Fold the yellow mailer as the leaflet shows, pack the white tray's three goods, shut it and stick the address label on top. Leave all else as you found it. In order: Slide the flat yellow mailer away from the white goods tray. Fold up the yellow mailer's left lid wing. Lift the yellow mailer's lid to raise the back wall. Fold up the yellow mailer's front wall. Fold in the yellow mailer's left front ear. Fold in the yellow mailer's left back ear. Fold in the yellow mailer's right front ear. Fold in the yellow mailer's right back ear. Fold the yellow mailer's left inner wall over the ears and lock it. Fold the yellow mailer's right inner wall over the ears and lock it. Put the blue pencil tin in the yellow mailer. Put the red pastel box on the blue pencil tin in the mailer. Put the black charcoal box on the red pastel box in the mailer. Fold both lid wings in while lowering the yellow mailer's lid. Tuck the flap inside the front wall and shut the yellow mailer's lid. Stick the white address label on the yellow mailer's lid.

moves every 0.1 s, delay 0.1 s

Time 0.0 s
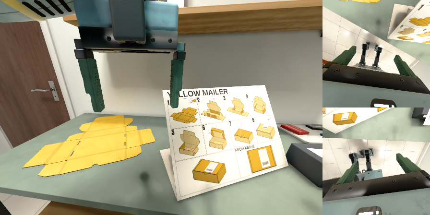C520 R567529275501600500599499515110e623494228 L489516293500600500599500514110e428498264 E492520

hold
R500498500 L500498500
R500494499e499493498 L500493499e501494498
R500488499e499486496 L500487499e501487497
R500482499e499480495 L500482498e501481496
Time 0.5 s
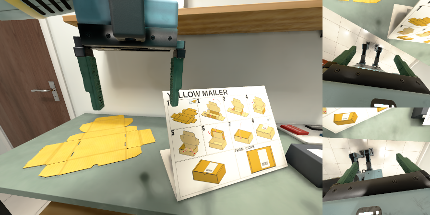C520 R567529276501600500599499515110e623493227 L489516293500600500599500514110e428498264 E492520

R500478499e498477496 L500479499e502479495
R500474500501500500500e497476496 L500474500501500500500e505477494
R500476500e497477496 L500476500e504479495
R500480500e498478497 L501479500e503480496
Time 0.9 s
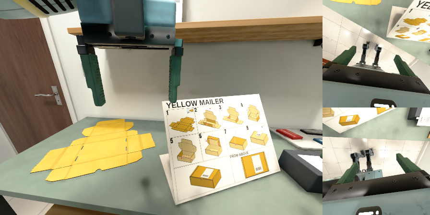C520 R566527278501600501599499515110e621492228 L489514295500600501599500514110e429498264 E492520

R500481500e498478498 L500481500e502480496
R500480501e498479498 L500480500e502479496
R500479500e498479498 L500479500e503480496
R500480500e498479498 L500480500e503480496
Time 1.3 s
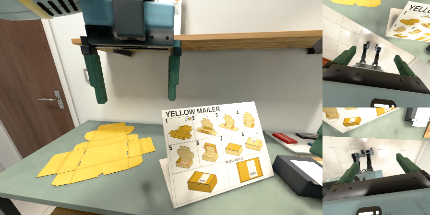C520 R566528281501600501599499515110e620492230 L489514298500600501599500514110e430498265 E492520

R500480500e498479498 L500480500e502480496
R500481500e499480498 L500481500e502480497
R500481500e499479498 L500481500e502480497
R500479500e498478498 L500479500e503479496
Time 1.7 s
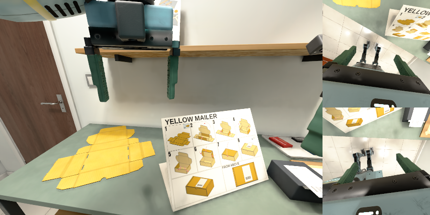C520 R566528283501600501599499515110e619492231 L488515300500600501599500514110e431498265 E492520

R500479500e498478498 L500479500e502479496
R500480500e499478499 L500480500e502480497
R500478501e499477498 L500479501e503479497
R500479501e498477499 L500480501e502479497
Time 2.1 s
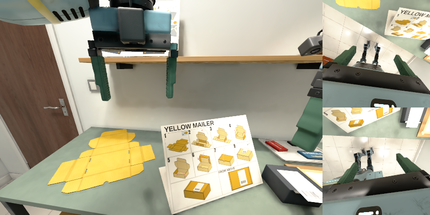C520 R565528286501600501599499515110e618492233 L488515303500600501599500514110e431498267 E492520

R500482500e499477499 L499482501e501480497
R500487501499500500500e500479499 L499487501e499482498
R500493501e500485501 L500493501499500500500e499489500
R500499501 L500499502
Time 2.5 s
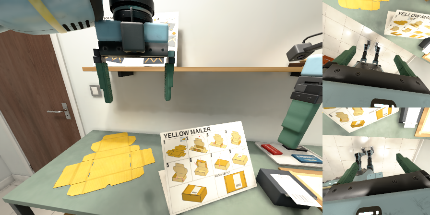C520 R565531289501600500599499515110e617492236 L487518307500600501599500514110e431500269 E492520

hold
R500499500
hold
hold
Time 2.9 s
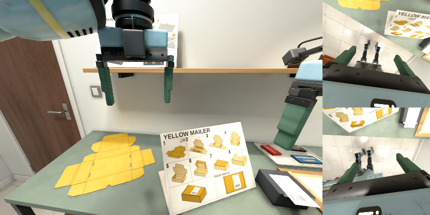C520 R565532290501600500599499515110e617492236 L487519307500600500599500514110e431500269 E492520

hold
B500502499
B501504498
B502507497
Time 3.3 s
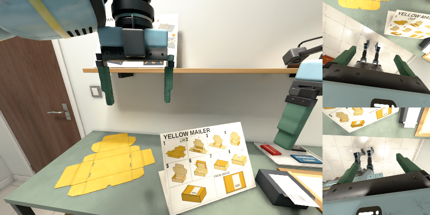C520 R565531290501600500599499515110e617492236 L487519307500600500599500514110e430500269 E492520

B502510496
L499500500 B502513495
B503515495
B504517494
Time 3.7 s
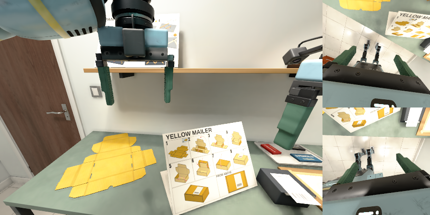C520 R565531290501600500599499515110e617492236 L487519307500600500599500514110e431500269 E492520

B505519492
B505522491
B505525490
B505526490
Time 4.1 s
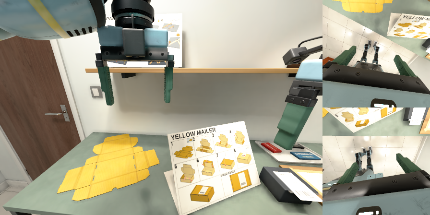C520 R565531290501600500599499515110e617492236 L487519307500600500599500514110e430500269 E492520

B506528489
B507530488
B507532487
B507533486
